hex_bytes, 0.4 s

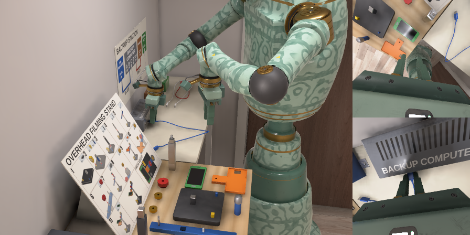R -107 815 1518, -10 100 1, 20 1 98, 14. L 97 639 1191, 0 100 0, -19 0 98, 28. Base. Camera 846, -1 47 88, 100 1 0

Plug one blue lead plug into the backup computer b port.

86F7F8803800800800F56800800800800800800BDF800800800
